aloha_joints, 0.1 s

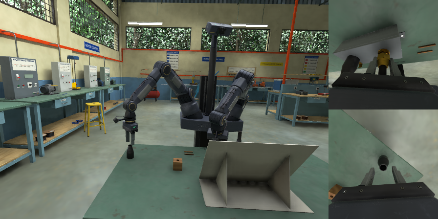R joints 23 46 -33 80 13 45 -5, 418 -551 105, 0 0 -100, -74 -67 0, 50. L joints -25 72 3 72 -17 77 19, 417 -20 105, -44 20 -87, -40 -92 -1, 34. Torso joints 590. Base. Camera 1428 -295 515, -98 -5 -19, -6 100 3
[-0.429, 1.256, 0.060, 1.248, -0.299, 1.336, 0.323, 0.31, 0.409, 0.795, -0.581, 1.397, 0.230, 0.786, -0.094, 0.46, 0.590, 0.000, 0.000, 0.000]

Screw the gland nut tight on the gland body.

[-0.513, 1.282, 0.082, 1.265, -0.492, 1.359, 0.039, 0.00, 0.409, 0.795, -0.581, 1.397, 0.230, 0.787, -0.094, 0.46, 0.590, 0.000, 0.000, 0.000]
